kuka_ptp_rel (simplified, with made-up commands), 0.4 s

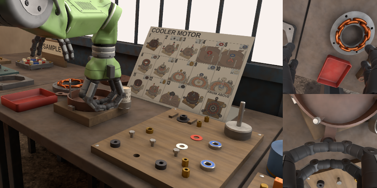R joints -27 -8 66 33 36 -109 73, 476 11 38, 1 2 -100, 98 -18 0, 0, tips 18 -8 126, 18 4 126, -18 6 128, -18 -6 128. L joints 25 6 59 39 133 130 -134, 526 406 126, 0 0 -100, 48 -88 0, 126, tips 18 74 147, 18 -74 147, -18 -74 147, -18 74 147. Torso joints 740. Base. Camera 62 -554 307, 67 68 -30, 72 -69 6

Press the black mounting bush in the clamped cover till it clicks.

R: PTP_REL {A1 0.87, A2 -3.47, A3 4.83, A4 2.14, A5 2.33, A6 -5.05, A7 -4.68}
R: GRIP(13.4)
R: SET_thumb({thumb_x 0.0, thumb_y -12.8, thumb_z 4.3})
R: SET_index({index_x 0.0, index_y 16.0, index_z 4.2})
R: SET_middle({middle_x 0.0, middle_y 16.5, middle_z 4.7})
R: SET_ring({ring_x 0.0, ring_y -16.9, ring_z 4.6})
L: PTP_REL {A1 0.05, A2 -0.63, A3 0.56, A4 0.34, A5 -0.15, A6 0.26, A7 -0.21}
